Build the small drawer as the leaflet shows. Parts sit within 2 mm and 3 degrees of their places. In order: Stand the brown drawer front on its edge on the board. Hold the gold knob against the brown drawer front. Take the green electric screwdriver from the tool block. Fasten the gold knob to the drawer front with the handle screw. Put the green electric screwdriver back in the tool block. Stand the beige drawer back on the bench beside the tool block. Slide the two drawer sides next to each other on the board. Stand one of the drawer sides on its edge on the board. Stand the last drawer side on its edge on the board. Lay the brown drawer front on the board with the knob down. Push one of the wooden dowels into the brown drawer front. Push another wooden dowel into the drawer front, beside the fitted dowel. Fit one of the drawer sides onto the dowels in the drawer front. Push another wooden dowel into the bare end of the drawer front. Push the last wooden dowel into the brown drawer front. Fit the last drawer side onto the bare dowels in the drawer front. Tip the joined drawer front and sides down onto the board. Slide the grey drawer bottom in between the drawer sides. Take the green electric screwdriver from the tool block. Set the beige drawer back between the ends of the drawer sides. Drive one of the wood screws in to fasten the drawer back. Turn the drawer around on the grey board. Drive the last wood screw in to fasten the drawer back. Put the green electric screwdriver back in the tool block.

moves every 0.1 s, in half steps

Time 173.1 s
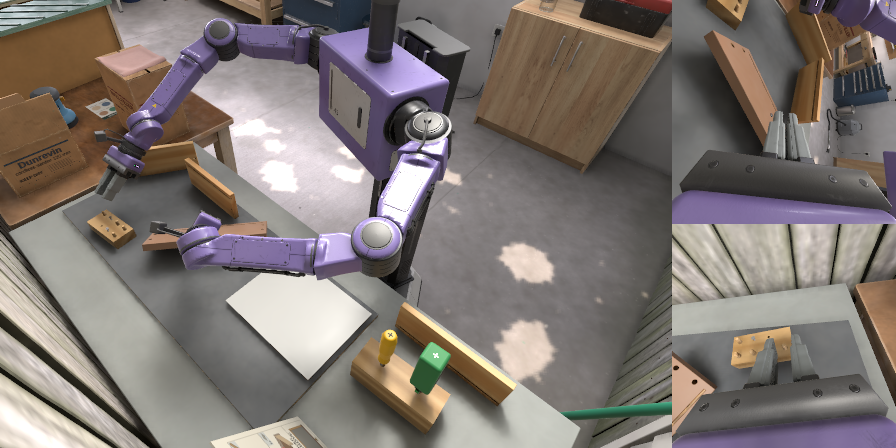C547 R348695452452557434419500559022e422627547 L422684420469556577547439563007e522645373

L471502519480526531493
L470502519483524530500
L470502519483524530500
L470506519483524530500
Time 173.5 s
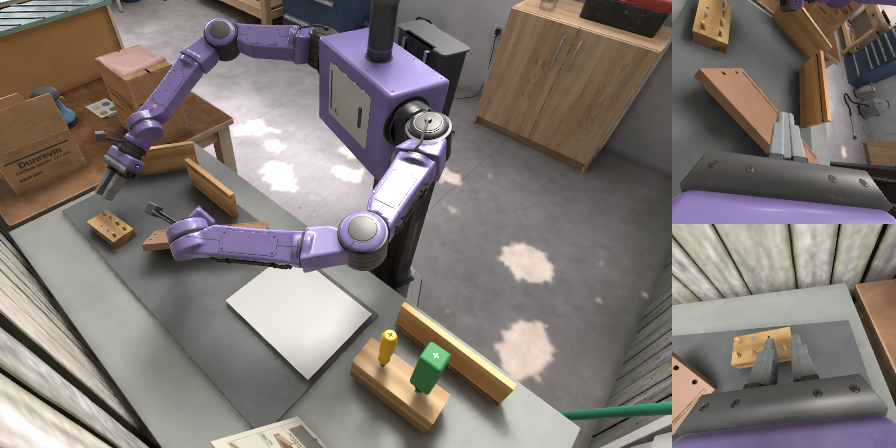C547 R348695452452557434419500559022e422627547 L416685423470559575570460559000e516645377

L470510519482524532500
L470518519483524530500
L470526517483524530500
L472530517481524529500
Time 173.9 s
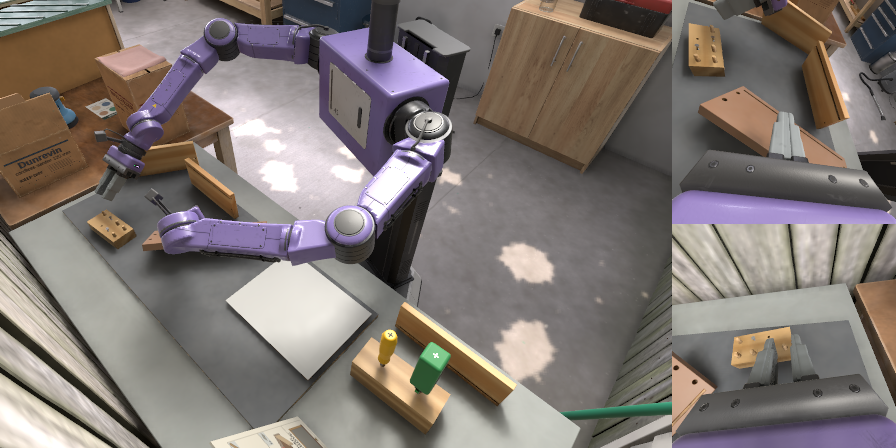C547 R348695452452557434419500559022e422627547 L410688427471562573584481550000e510645381

L473528516483522528500
L478522513488516521500
L486516510491510514500
L492508504495506509500
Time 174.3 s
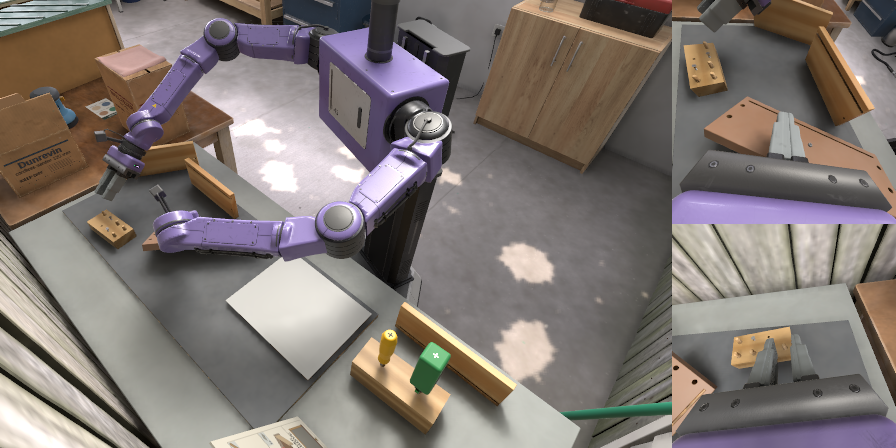C547 R348695452452557434419500559022e422627547 L406692429470564571591498541000e506647385

hold
hold
hold
L500506500
